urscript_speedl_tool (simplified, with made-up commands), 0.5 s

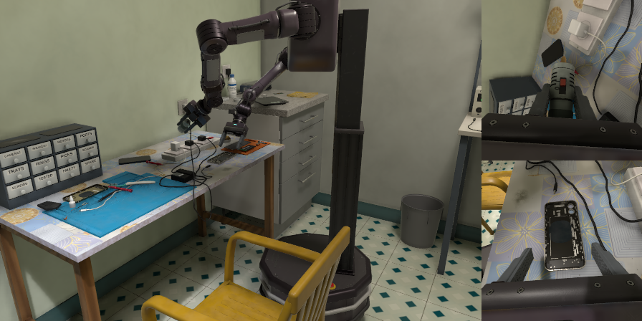R -69 553 1810, -36 70 -61, -86 0 51, 92. L -263 413 1646, -70 66 29, 65 75 -13, 34. Base. Camera 603, -1 33 94, 100 2 0

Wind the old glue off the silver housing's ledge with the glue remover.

right: speedl(in_tool([-0.043, 0.005, 0.041, 0.01, 0.00, -0.01]), a=5)
right: rq_move(42)
left: speedl(in_tool([0.000, 0.000, 0.000, 0.00, 0.00, 0.00]), a=5)
left: rq_move(255)
set_base([0.000, 0.000, 0.000])
